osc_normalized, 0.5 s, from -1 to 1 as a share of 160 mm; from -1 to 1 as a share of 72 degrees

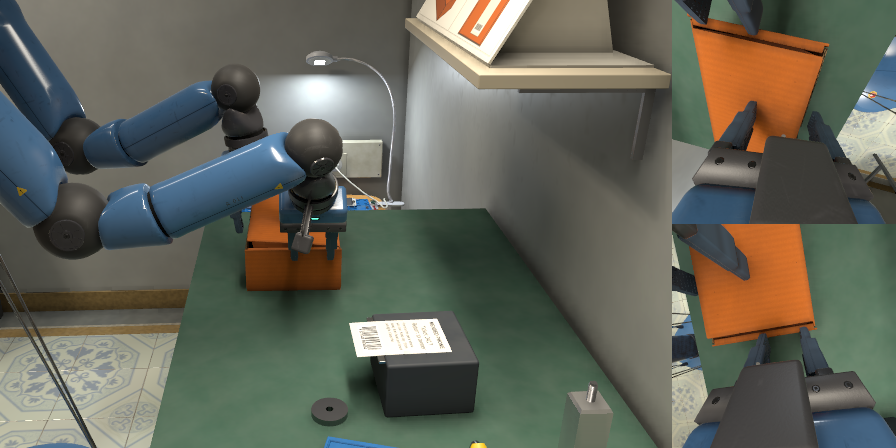R 603 -139 80, 8 48 -88, 99 -16 0, 44. L 544 -25 86, 17 -3 -99, -97 16 -17, 75. Base. Camera 420 -1098 542, 21 90 -40, 98 -22 1

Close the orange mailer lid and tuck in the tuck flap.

[0.000, 0.000, 0.000, 0.000, 0.000, 0.000, 0.06, -0.006, 0.003, 0.118, -0.011, -0.021, 0.000, -0.58, 0.000, 0.000, 0.000]
